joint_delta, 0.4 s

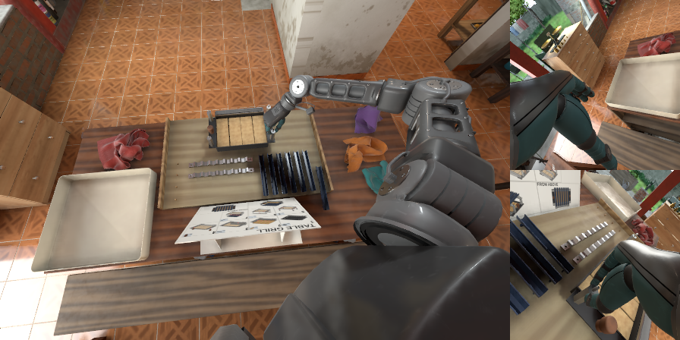R joints 0 76 -22 94 109 -52 -72, 430 -446 976, 0 -4 -100, 45 89 -4, 5, tips 16 33 124, 16 61 125, 6 45 63, -11 43 56. L joints 1 66 37 121 72 -98 15, 422 476 1323, 0 0 -100, -100 0 0, 96, tips 15 12 123, 21 -106 124, 4 -106 125, -13 -107 122. Torso joints 600. Base. Head -50 68. Camera 196 -44 1658, 24 -29 -93, -77 -64 0

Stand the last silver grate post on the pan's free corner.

R502492497494495500496495t502515495i502485495m500500500 B500500500
